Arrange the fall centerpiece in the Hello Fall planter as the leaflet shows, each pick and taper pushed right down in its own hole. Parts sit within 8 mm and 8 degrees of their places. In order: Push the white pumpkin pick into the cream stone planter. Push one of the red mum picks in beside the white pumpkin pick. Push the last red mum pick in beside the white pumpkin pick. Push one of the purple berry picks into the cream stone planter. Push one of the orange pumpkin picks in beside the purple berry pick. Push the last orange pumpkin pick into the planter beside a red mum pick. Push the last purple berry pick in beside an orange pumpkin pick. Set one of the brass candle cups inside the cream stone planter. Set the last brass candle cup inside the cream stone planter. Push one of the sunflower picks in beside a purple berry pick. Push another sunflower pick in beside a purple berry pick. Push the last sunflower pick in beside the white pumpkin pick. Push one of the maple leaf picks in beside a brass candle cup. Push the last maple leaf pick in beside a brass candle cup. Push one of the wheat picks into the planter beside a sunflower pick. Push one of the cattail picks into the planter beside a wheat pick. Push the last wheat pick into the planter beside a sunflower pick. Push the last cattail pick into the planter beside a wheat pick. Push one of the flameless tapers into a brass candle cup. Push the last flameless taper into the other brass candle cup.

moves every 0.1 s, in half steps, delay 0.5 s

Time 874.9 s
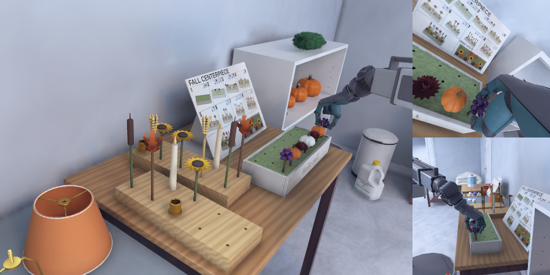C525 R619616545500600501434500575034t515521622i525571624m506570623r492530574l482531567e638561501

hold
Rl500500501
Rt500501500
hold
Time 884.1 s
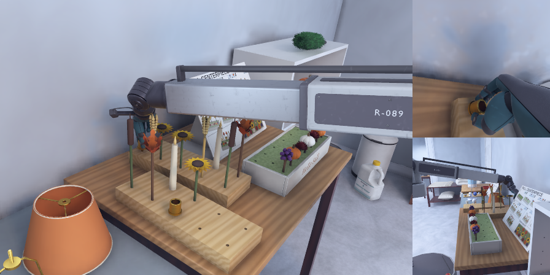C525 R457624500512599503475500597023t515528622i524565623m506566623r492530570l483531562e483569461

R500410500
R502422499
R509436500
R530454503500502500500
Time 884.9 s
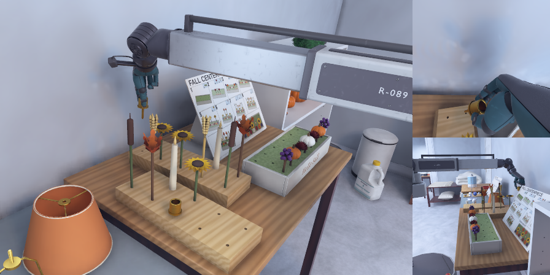C525 R458589500512599503475500597023t515528622i524565623m506566623r492530570l483531562e485538460

R609514503499510498500t502507498i499494499m500498499r500500497l501500499
R607516504500510500500t502508498m500497499
R609514503500512500500t502509498i499493499r500500496l501500498
R609514503499512498500
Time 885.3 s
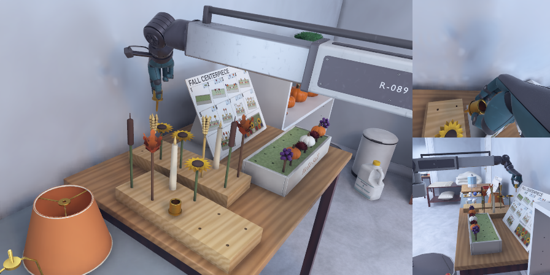C525 R474585501511599502480500598023t515528622i524565623m506566623r492530570l483531562e499535459

R608516506499510498500r499500497
R609516512499510498500r499500497
R609516516501510497500
R607514520501510497500
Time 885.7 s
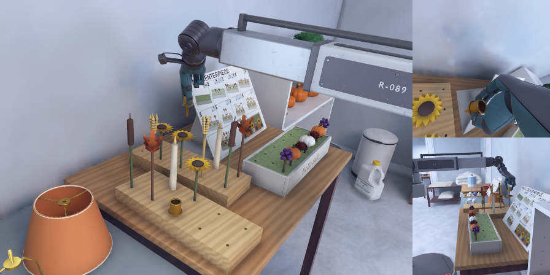C525 R495588501511599502486500599023t515528622i524565623m506566622r492529569l483531561e515537459

R604514524499510498500
R602514529499510498500
R603514535501510497500
R602514538501510497500
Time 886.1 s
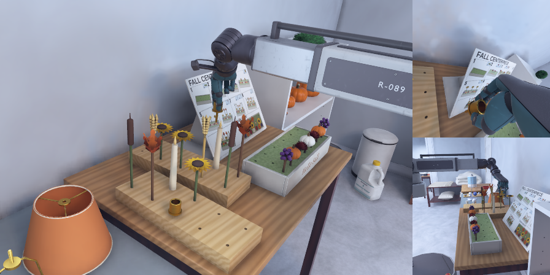C525 R518591503511599500494500600022t515527622i524564623m506565622r492529567l483530559e535540458

R600516541500510500500
R600516546500512500500
R598514547502512499500
R600514546501510497500
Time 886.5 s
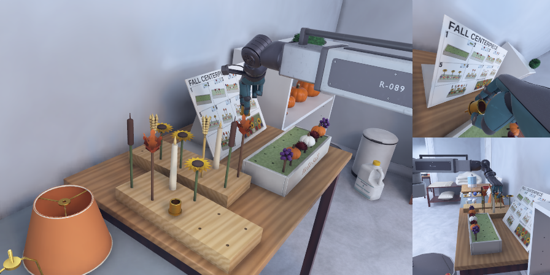C525 R544595509512599499502500600022t515527622i524564623m506565622r492529566l483530559e557543463

R597514545501510497500
R595516546501512497500
R592520545502512499500
R578530539502510499500
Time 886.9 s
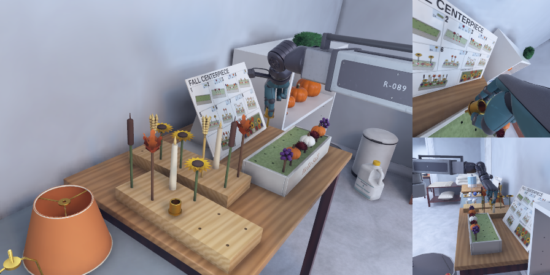C525 R562598518511599498509501600022t515527622i524564623m506565622r492529566l483530559e570545468

R560538530
R533542517
R512540505
R500526500
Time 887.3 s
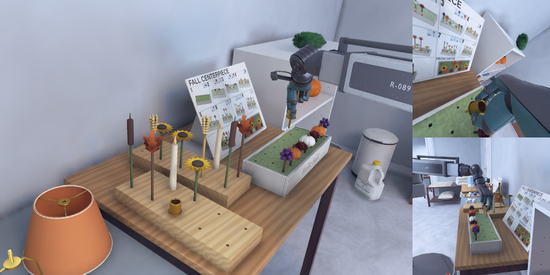C525 R583601527511599498516501599022t515527622i524564623m506565622r492529566l483530559e585548476

hold
R497500499
R497500499
Rt502509497m500499500
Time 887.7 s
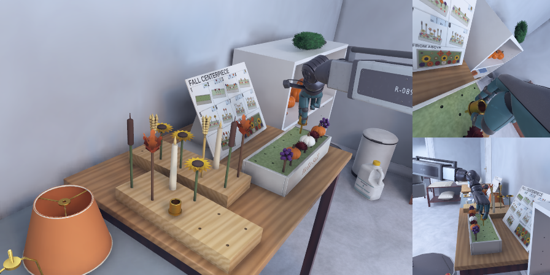C525 R595610533511599498520500598022t515527622i524564623m506565622r492529566l483530559e595556482

hold
hold
hold
hold
hold
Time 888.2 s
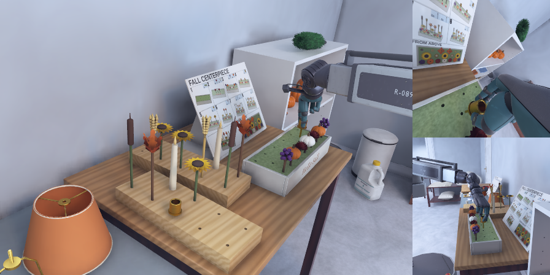C525 R594611533512599498520500598022t515527622i524564623m506565622r492529566l483530559e595557482

R497500499
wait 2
R498510496
R498522496
R499526498
R497520499
R497512499
